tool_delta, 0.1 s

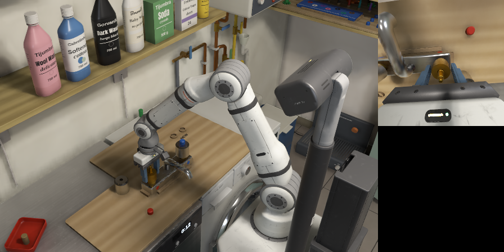R -143 1061 1099, 0 100 0, -64 0 -77, 50. Base. Camera 1147, 0 61 80, 100 0 0

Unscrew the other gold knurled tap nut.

R501500500500500523506 B500500500
